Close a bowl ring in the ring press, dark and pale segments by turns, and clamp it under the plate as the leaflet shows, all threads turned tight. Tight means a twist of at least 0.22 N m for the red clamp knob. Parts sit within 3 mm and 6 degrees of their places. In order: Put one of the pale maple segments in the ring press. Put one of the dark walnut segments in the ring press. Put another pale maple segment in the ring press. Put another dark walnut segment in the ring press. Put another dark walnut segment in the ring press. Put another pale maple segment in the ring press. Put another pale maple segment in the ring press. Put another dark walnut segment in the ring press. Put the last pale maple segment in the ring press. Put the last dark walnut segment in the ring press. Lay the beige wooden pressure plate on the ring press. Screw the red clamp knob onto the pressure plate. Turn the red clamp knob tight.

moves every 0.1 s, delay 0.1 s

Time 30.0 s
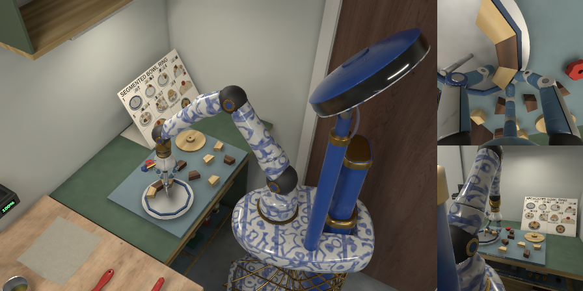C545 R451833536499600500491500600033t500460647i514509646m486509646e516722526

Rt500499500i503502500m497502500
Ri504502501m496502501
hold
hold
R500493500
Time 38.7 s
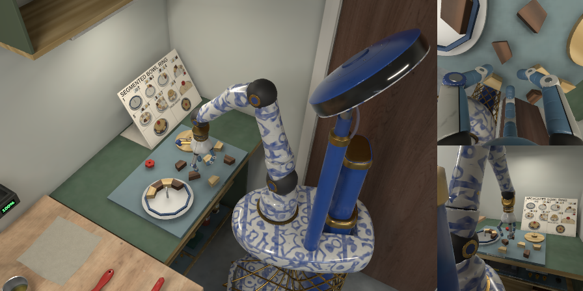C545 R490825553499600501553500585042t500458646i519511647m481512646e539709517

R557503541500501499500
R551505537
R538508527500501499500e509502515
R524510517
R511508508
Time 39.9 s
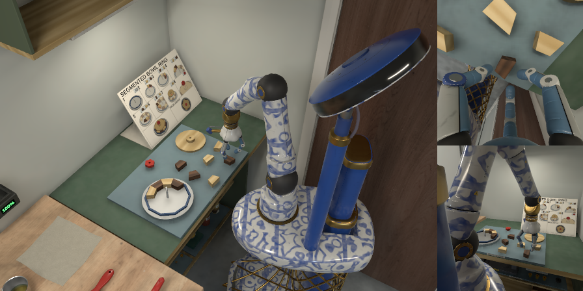C545 R517829572500600500554500584042t500458646i519511647m481512646e548709523

R500516498
R500518499
R500515499
R500510500
R500505500
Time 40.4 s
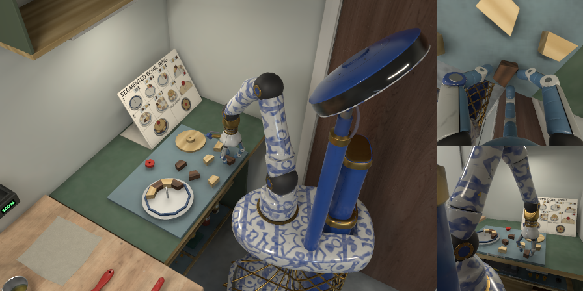C545 R517836572500600500554500584042t500458646i519511647m481512646e545711528

hold
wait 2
Rt500505500i498498500m502498500
Ri497498499m503498500
Rt500505500i496498499
Rt500504500i496498499m503498499
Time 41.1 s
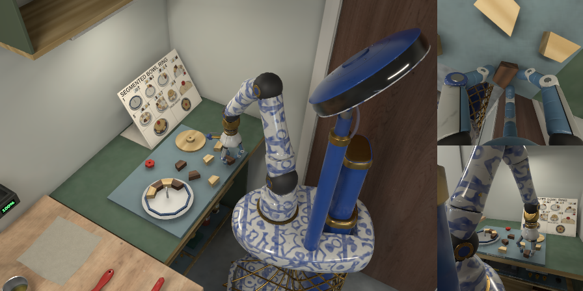C545 R517837572500600500554500584037t500462646i518510647m482511646e545711529

Rt500503500m504498499
Ri497498499
Rt500503500i497498499m503498499
Rt500504500i497497499m503497499
Rt500505500
Rt500505500
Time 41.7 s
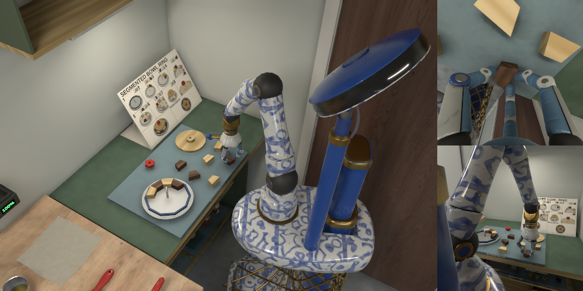C545 R517837572500600500554500584028t500465647i513508646m487508646e545711529

Rt500506499
hold
R500499500t500504499m501497500
R498494499500499500500
R495485496500496500500
R485470489500487500500
R474458480499477500500
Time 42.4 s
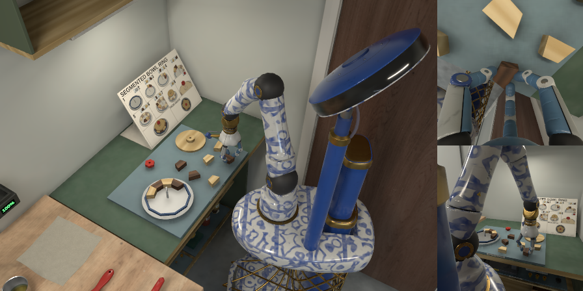C545 R515833571500600500551500586028t500466647i513508646m487508646e546710527

R461454470499466500500
R451458463499457500500
R446470459499452500500
R444483457499451500500
R444493457499451500500
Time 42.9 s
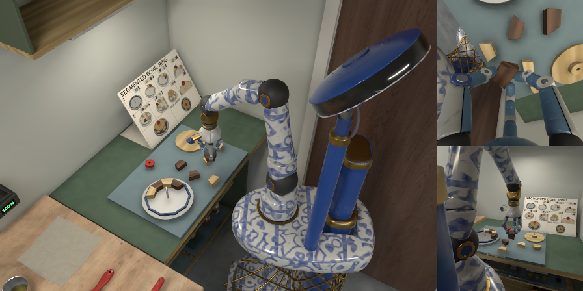C545 R493813553500600500484500599028t500466647i513508646m487508646e548706512

R444498457499450500500
R444500457499450500500e475510516
R444500457499451501500
R444500457498451501500
R444501457498451501500
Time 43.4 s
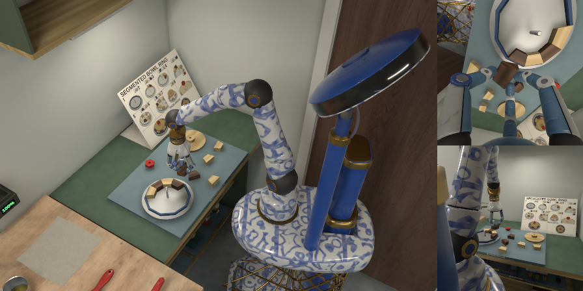C545 R464812531501600500413501550028t500466647i513508646m487508646e536710518

R444505458499452501500
R447511460499454501500
R456520465499461502500
R466527473499470502500
R480524484500482502500
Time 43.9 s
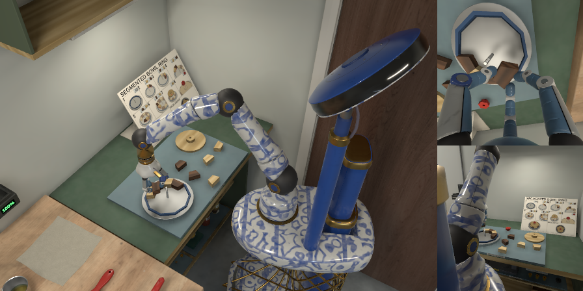C545 R438818511501600499404501473028t500466647i513508646m487508646e514723523

R490518493500491501500
hold
R500503500
hold
hold
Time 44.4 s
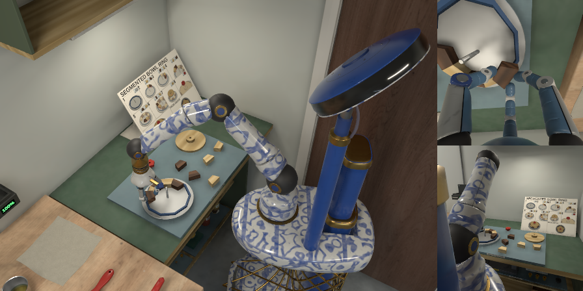C545 R434824508501600499408500461028t500466647i513508646m487508646e507729523

R501504501502500501500
R502508502503499501500
R502512502502499501500
R502514502
R501513501
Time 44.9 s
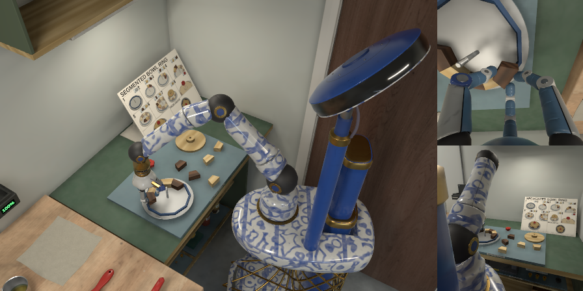C545 R435828509499600502408500461028t500466647i513508646m487508646e506729523

R500511500e496506504
R498507500500501500500
R497503501
R498501501500501500500
hold
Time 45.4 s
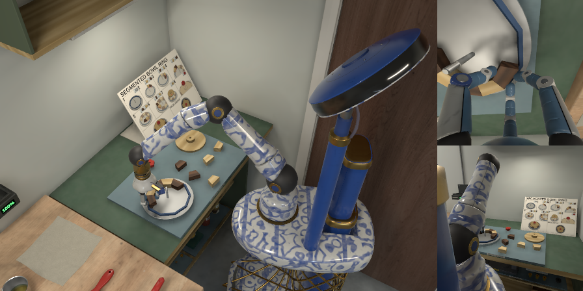C545 R434832509500600502408500462028t500465647i513508646m487508646e504731524

hold
hold
Rt500494500i502501500m498501500
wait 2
Rt500495500i502501500m498501500
Rt500498500i503501500m498501500
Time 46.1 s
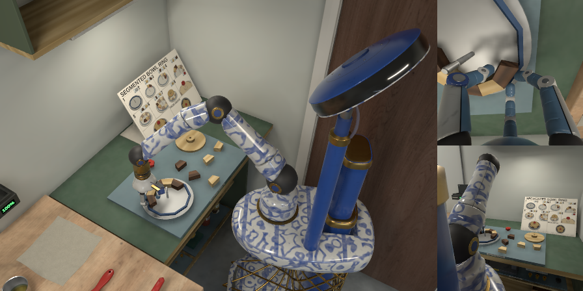C545 R434833509500600502407500462033t500460647i514509646m486509646e504731524

Ri503502501m497501500
Rt500501499i504502501m497501500
Rm497502500
Rm497502500
hold
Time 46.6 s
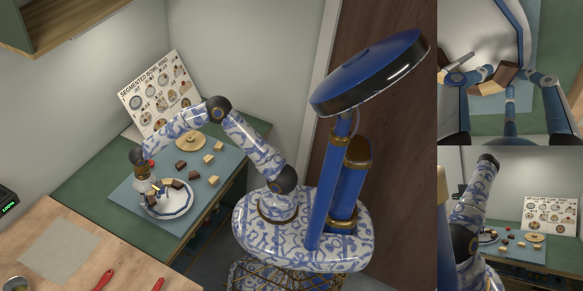C545 R434833509500600502408500462040t500459647i519511646m482511646e504731524

hold
hold
R500493500
R501484501
R505471506500502500500
R511463514500504500500
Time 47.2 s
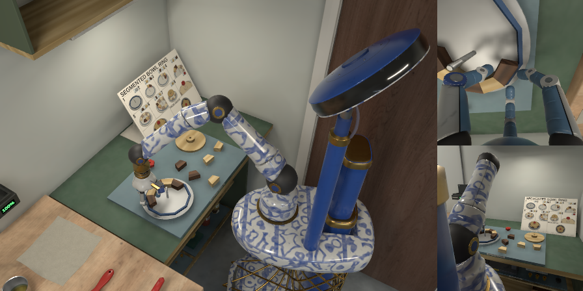C545 R434830509499600502408500462042t500459647i519511646m480512646e505730524

R522465527500507500500
R532473538500511500500
R539485547499514500500
R543494553499515499500
R545499555500515499500e534487509
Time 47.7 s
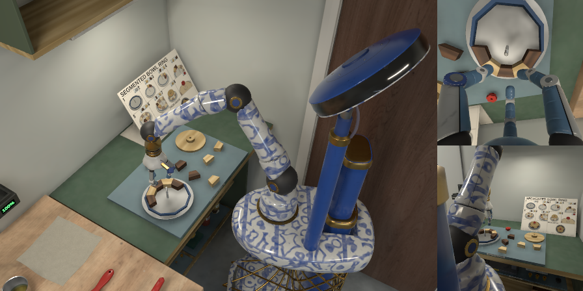C545 R447815524499600501403499476042t500459647i519511647m480512646e522719525

R545500554500515499500
R545500554500515499500
R544500554500516499500
R545500554500516499500
R545501554500515499500
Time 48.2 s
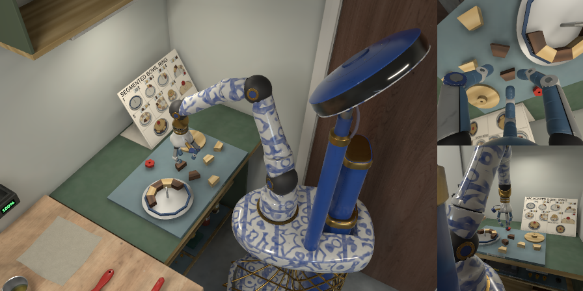C545 R470815553499600501400499504042t500459647i519511647m480512646e538713528

R545507554500515500500
R544515554500515500500
R541525550500514499500
R536530544500513499500e508515529
R526526532500510499500
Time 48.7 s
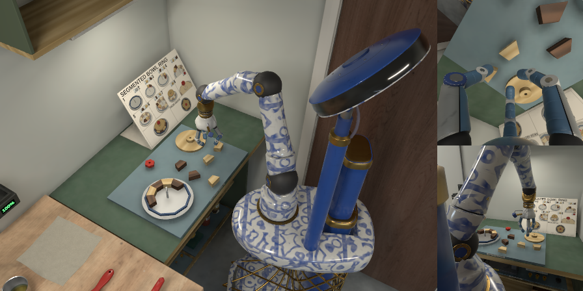C545 R493821580500600500405500530042t500459647i519511647m480512646e545715536

R517517520501506500500
R508508509
hold
hold
hold
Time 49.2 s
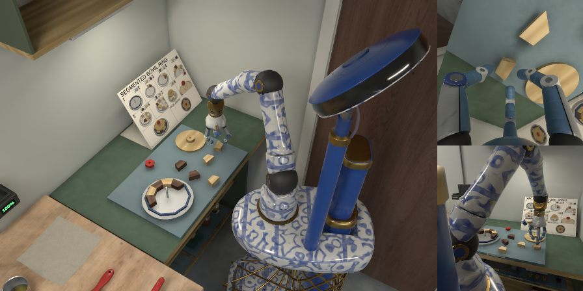C545 R501829590500600500408500540042t500459647i519511647m480512646e547719543

hold
hold
R499500500
hold
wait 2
R501507502500501500500
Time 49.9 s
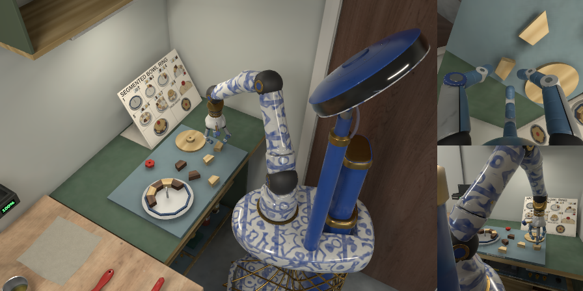C545 R501829590500600500408500540042t500459647i519511647m480512646e547719543

R501514503
R501518503
R501516502
R500512500
R500508500
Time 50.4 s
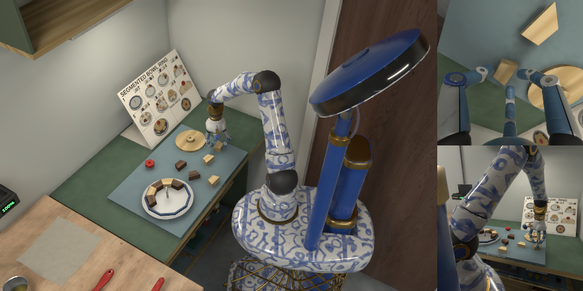C545 R501835591500600500408500540042t500459647i519511647m480512646e546721546

hold
hold
hold
Rt500505500i498499500m502499500
Ri497498499m503498500
Rt500505500
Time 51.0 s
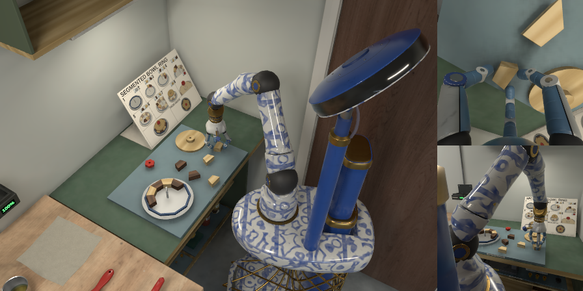C545 R501837591500600500409500540041t500460647i519511647m480512646e545722547

Rt500504500i497498499m503498500
Ri497498500m503498499
Ri497498500m504498499
Rt500502500i497498500m504498499
Rt500503500i497498499m503498499
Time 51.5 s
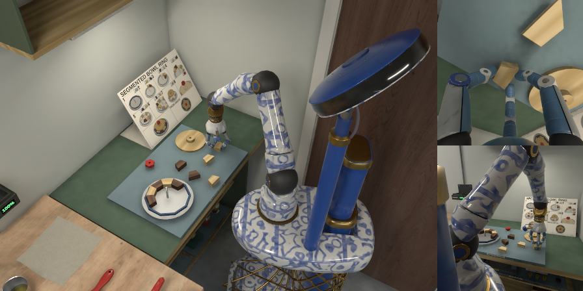C545 R501837591500600500409500540031t500465647i515509646m485509646e545722547

Rt500504500i497498499m503497499
Rt500505499m503496499
Rt500506498
Rt500505498i499498499m502497499
R499499499
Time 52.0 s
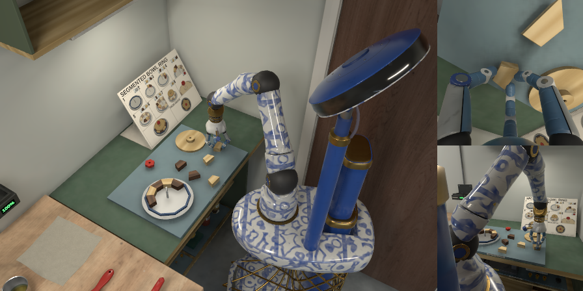C545 R501837592500600500409500540028t500466647i513509646m487508646e545722547

R496493493499498500500
R491485485500494500500
R482470472500487500500
R474458459500481500500
R468454450500477500500
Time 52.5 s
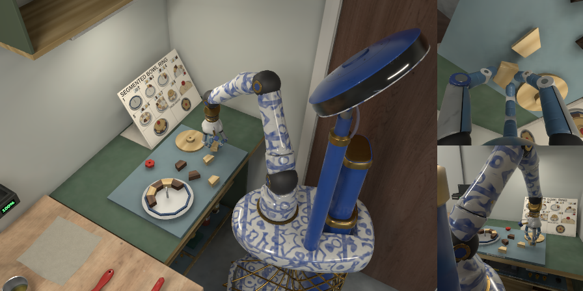C545 R496828583500600500404500528028t500466647i513509646m487508646e545718542

R465458445499475500500
R463470442499474499500
R463482442499474499500
R462492442499474500500e489499492
R463498443499474500500e486503498
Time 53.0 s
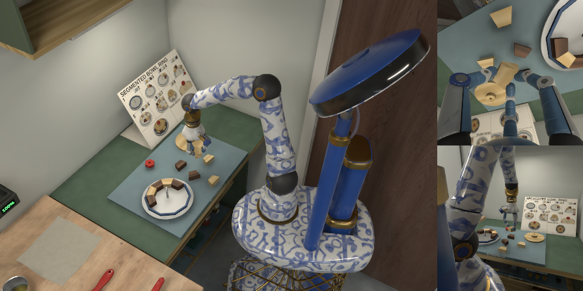C545 R478812554500600501401500484028t500466647i513509646m487508646e543711526

R464500443499474500500e482505500
R463500442499474500500
R463500442499474501500
R463501442499474501500
R464504444499474500500
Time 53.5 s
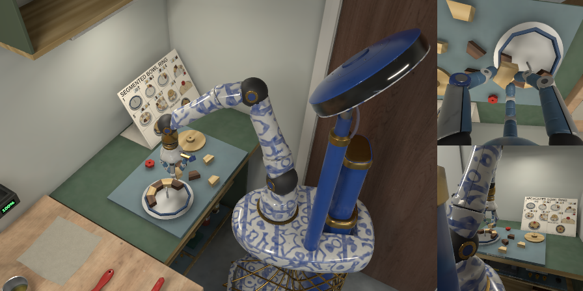C545 R459812524500600500419501441028t500466647i513509646m487508646e533713525

R465510446499475500500
R471520454500479501500
R478526464500484501500
R487524479500490501500
R494517491
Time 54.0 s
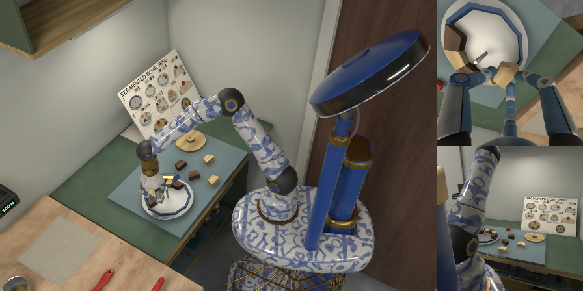C545 R444821500501600500447501415028t500466647i513509646m487508646e514723524

R499508498499499501500
hold
hold
hold
hold
hold
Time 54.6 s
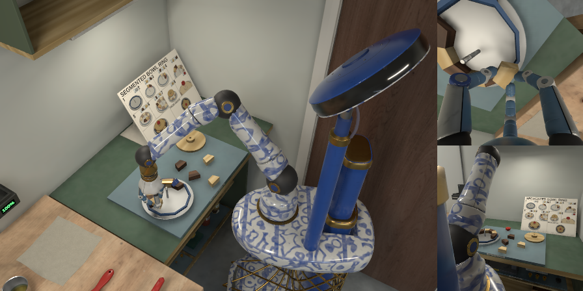C545 R443824499500600500448500414028t500466647i513509646m487508646e511725524

R500500501
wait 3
R501504501500500501500e500502505
R500508502499500502500e500503506
R500513503
R499514502
R500514501
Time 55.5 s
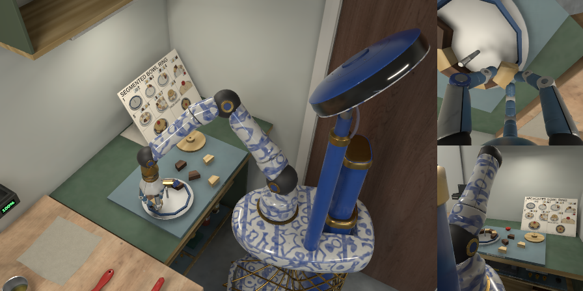C545 R443827500499600499448498414028t500466646i513509646m487509646e511726525

R500511500
R498507500500501500500
R497503499500502500500
hold
R499500500
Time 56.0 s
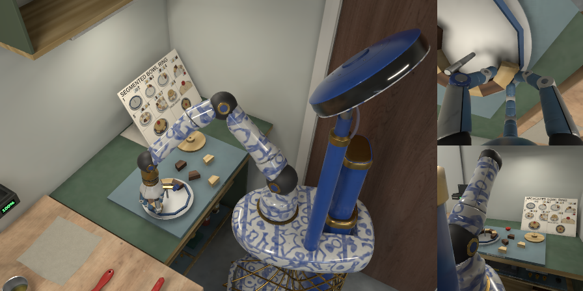C545 R442832500499600499447498415027t500466646i513509646m488509646e508728526

hold
hold
Rt500495500i502501500m498501500
hold
Rt500495500
Rt500494500i502501500m498501500
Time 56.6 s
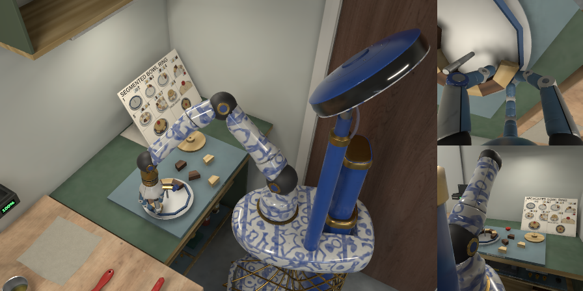C545 R442832500499600499447498415032t500462646i515509646m487509646e508729526

Rt500497500i503501500m497501500
Ri503501500m496501500
Ri504502501m496501501
Rm496501501
Ri502501501
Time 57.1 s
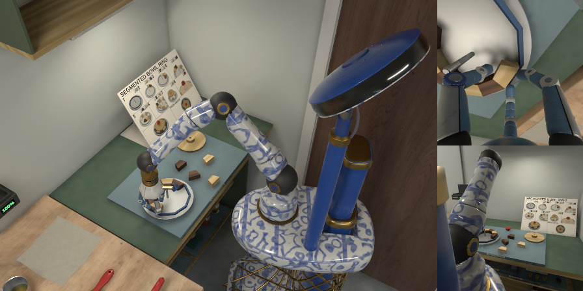C545 R442832500499600499447498415040t500458646i519511646m482511646e508729526

hold
hold
R500493500
R500485500
R502472502500499500500
R504463505500497500500
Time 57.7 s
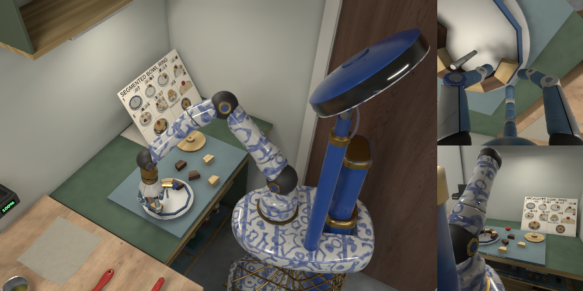C545 R442828500499600499447498415042t500458646i520512647m481511646e509727525

R512464516500491500500
R521473527500484500500
R532485541500476500500e537487519
R540494551501469499500e541489523
R544499557501466499500e544492523
